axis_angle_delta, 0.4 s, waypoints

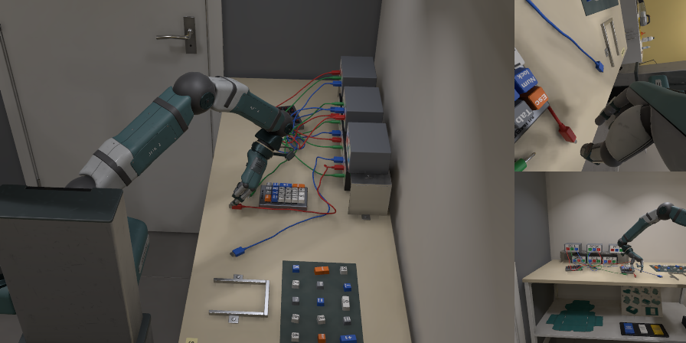R 398 -288 53, 6 56 -83, -100 10 -1, 20, tips 15 22 125, 16 71 126, 6 44 74. Base. Camera -987 -426 1184, 80 5 -60, 6 -100 0

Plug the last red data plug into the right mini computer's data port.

position: -0.8 -0.1 -3.2; rotation: 0.11 0.04 -0.99 1.0; gripper: 2.0; thumb: 0.0 0.0 0.0; index: 0.0 0.0 0.0; middle: 0.0 0.0 0.0
base: 0.0 0.0 0.0
